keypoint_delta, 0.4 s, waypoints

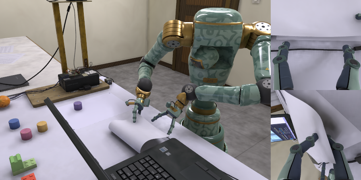R -4 467 746, -25 51 -82, 33 85 42, 0, tips 0 -1 97, 0 7 99. L 94 472 710, -65 70 -30, -53 -13 84, 83, tips 0 49 97, 0 -46 98. Camera 500, 0 41 91, 100 0 0

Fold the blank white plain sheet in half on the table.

R500500500t500504498i500492497 L506463490492484511485507522t500501499i500498499
